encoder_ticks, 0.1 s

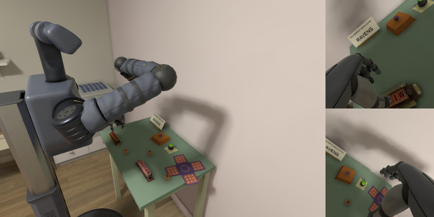R joints 111 11 -88 112 -105 95 -79, 438 56 417, 0 0 -100, 100 0 0, 96, tips 15 -12 123, 21 106 124, 4 106 125, -13 107 122, -28 104 102. L joints -30 41 1 136 19 -64 31, 349 288 104, 0 -3 -100, -100 0 0, 34, tips 15 -12 125, 15 -80 125, 7 -43 74, -10 -40 66, -22 -39 59. Torso joints 798. Base. Camera 42 -777 795, 49 75 -44, 84 -54 2
3315,2169,1045,3323,857,3126,1144,96,15,-12,123,21,106,124,4,106,125,-13,107,122,-28,104,102,1708,2519,2062,3594,2266,1321,2403,34,15,-12,125,15,-80,125,7,-43,74,-10,-40,66,-22,-39,59,798,0,0,2048

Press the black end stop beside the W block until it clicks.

3314,2170,1045,3325,856,3125,1145,96,15,-12,123,21,106,124,4,106,125,-13,107,122,-28,104,102,1677,2575,2151,3622,2346,1303,2399,34,15,-13,125,15,-80,125,7,-43,73,-10,-41,65,-21,-39,59,798,0,0,2048
